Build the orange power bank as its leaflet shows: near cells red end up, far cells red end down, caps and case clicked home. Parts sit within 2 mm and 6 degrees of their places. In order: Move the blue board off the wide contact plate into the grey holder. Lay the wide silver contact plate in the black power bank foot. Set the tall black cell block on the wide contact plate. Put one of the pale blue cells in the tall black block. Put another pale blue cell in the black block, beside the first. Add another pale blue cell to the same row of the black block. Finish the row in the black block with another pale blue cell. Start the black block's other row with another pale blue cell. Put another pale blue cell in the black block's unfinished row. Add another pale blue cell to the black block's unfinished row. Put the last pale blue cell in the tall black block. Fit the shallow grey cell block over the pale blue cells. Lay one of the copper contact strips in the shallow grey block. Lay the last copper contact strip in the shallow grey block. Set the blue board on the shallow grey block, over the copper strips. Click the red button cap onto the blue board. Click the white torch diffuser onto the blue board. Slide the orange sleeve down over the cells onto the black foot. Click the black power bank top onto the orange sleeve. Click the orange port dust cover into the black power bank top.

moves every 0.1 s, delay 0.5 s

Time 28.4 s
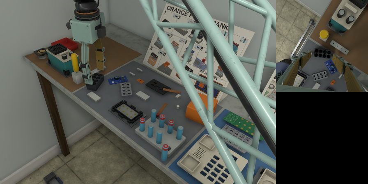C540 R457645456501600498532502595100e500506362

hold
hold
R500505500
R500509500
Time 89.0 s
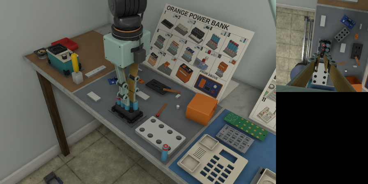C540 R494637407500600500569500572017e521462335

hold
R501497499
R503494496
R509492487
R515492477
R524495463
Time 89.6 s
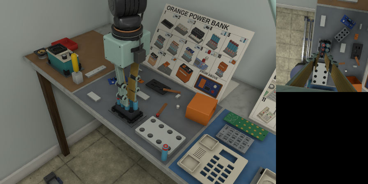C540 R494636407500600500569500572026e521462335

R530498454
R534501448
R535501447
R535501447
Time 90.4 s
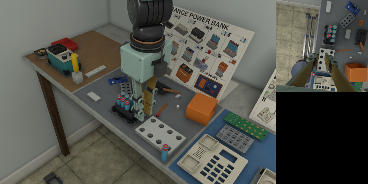C540 R508634384499600502569500572026e528451324

R507504489
hold
hold
R500500500
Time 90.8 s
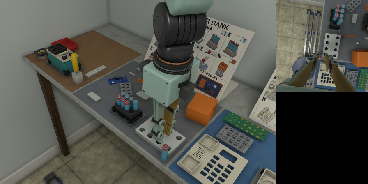C540 R521634364499600502569499572026e535443315

hold
hold
hold
hold
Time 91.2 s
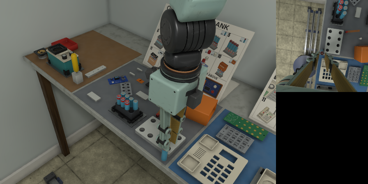C540 R524636360499600501569500572026e537443314

R500503500
R500507499
R500511499
R500511500
R500508500
R500505500
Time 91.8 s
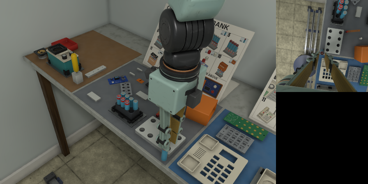C540 R524636360500600500569500572026e537443315

hold
hold
hold
R500499500500500500484
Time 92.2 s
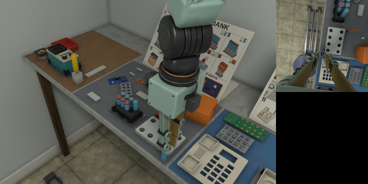C540 R524639360500600500569500572026e536445318

R500500500
hold
hold
hold
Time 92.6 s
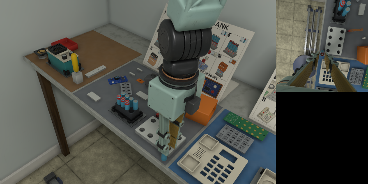C540 R524641360500600500569500572026e535446319

hold
R500493500
R500485501500500500504
R497474504
R493470511
R485473523
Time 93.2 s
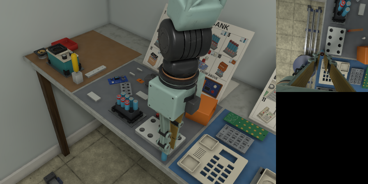C540 R524641360500600500569500572017e535446319

R478481536
R470493549
R466500555
R464505559
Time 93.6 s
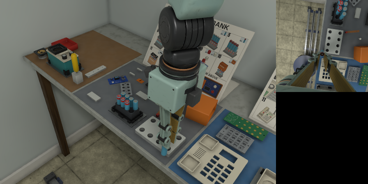C540 R523633361500600500569500572017e537442314

R465505557
R469505549
R475506539
R484505525
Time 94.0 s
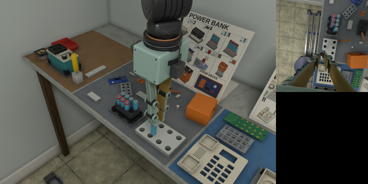C540 R514626376501600498569501572017e534443313

R492505513
R497503505
hold
R500500500501500500500
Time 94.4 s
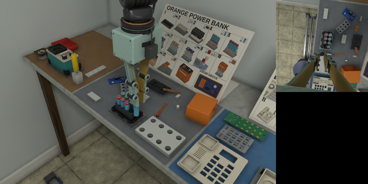C540 R500628398501600497569501572017e526453327

hold
R500500500
hold
hold
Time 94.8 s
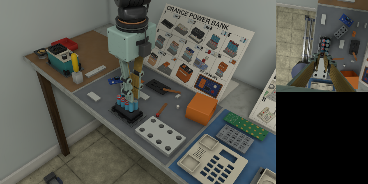C540 R497629404500600500569500572017e524457330

R500502500
R501504500499500500500
R501506500
R500506500
R500509500
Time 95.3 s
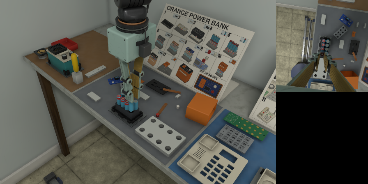C540 R497629403500600500569500572017e524456330

R500511500
R500511500
R500509500
hold
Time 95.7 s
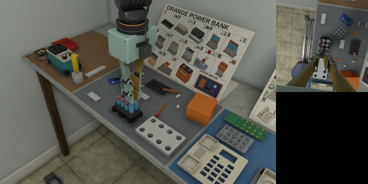C540 R498631403500600499569501572017e524457331

R500502500
hold
hold
R500500500500500500510
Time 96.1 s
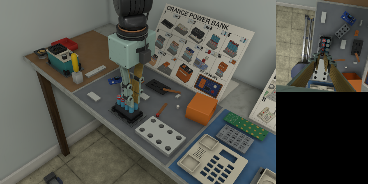C540 R497635403500600499569500572017e523460333

R500500500500500500509
hold
hold
hold
hold
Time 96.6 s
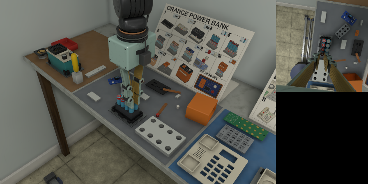C540 R497636403500600499569500572017e523460334

hold
hold
R500496501
R499492503500501500500
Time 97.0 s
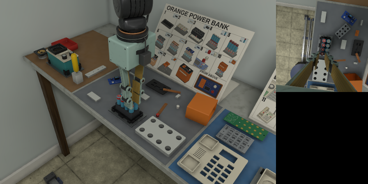C540 R497636403500600499569500572026e523460334

R498489511500505500500
R496490521500510500532
R494495536500517500500
R491501548500522500500
R490508556500525500500
R489511558501526500500
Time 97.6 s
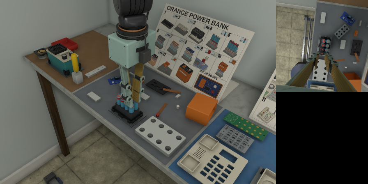C540 R497634404500600499570500571026e523460333

R489514555502525500500
R490517549503522500500
R493523537503517500500
R496526524503511501500
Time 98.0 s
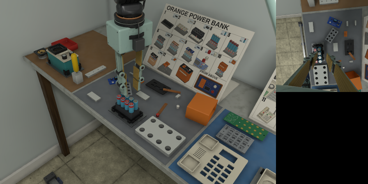C540 R495632420500600498586501551049e523465339

R498524512503505501500
R500517504
R500509500
hold
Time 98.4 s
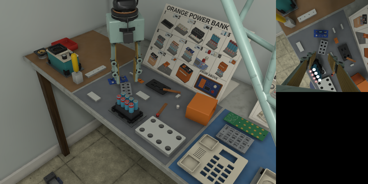C540 R491638442501600497598500519058e520481353

hold
hold
hold
hold
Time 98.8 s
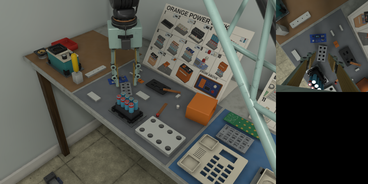C540 R490647446500600499599500512058e519490359

hold
R500505500
R500510500
R499515500
R499516500
R500513500
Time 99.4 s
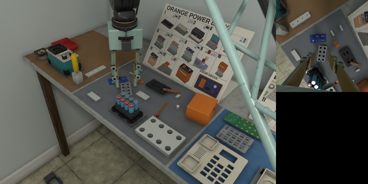C540 R490647446500600500599500512058e519489359

R501509500
hold
hold
hold
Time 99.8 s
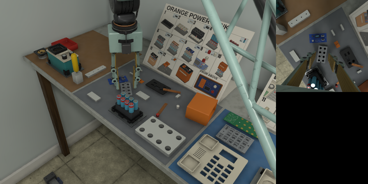C540 R490651446500600500599500512058e518491360

R500500500500500500476
hold
hold
hold
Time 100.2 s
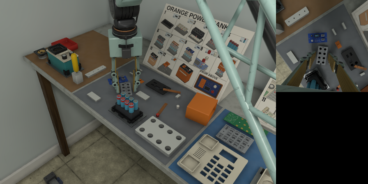C540 R490655446500600500599500512058e518493361

hold
hold
R500493500
R500485499
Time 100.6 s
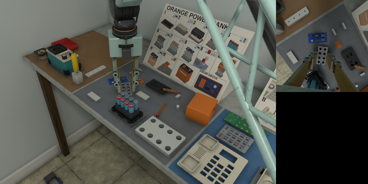C540 R490655446500600500599500512043e518493361

R500472497500498500500
R500465492500496500500
R501461481499490500500
R503463469499483500500
R504468457499475499500
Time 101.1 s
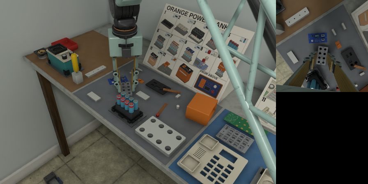C540 R490653446500600500599500512043e518493361

R504473448498470499500
R503481447498470499500
R503489452497473499500
R503502464497480499500
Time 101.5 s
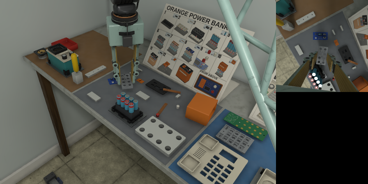C540 R490639441500600501597500522043e519482354

R502513477497487499500
R501518489497494499500
R500516497
R500509500
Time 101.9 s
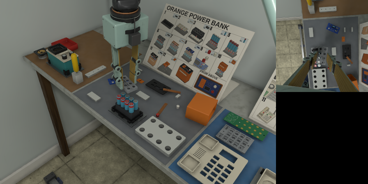C540 R492629420499600503580499559043e521465339

hold
hold
hold
hold
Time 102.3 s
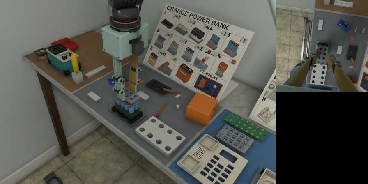C540 R492633412500600500570500572043e521462335

hold
hold
R500503500500499500500
R500505500
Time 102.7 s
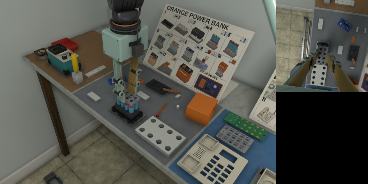C540 R492635412500600500570500572043e520464337

R500506500
R500504500
R500505500
R500506500
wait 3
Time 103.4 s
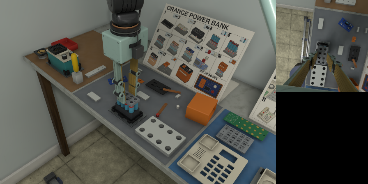C540 R492636412501600500569500572043e520465338

hold
R500501500500500500510
hold
hold
